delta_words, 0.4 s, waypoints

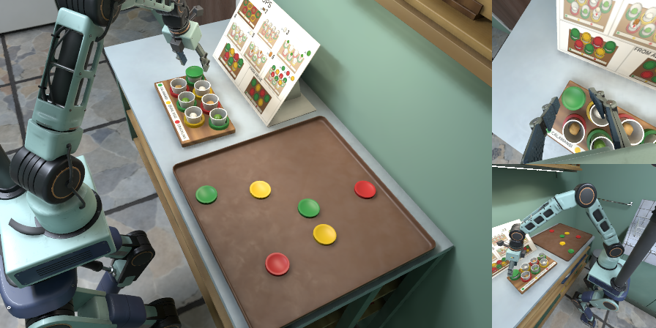R -140 815 1126, 15 93 35, 92 0 -38, 70. Base. Camera 918, 3 76 65, 100 -4 0

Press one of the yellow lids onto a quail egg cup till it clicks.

R right 84 up 19 near 128 tipaway 1 cw 11 tipright 1 open 7
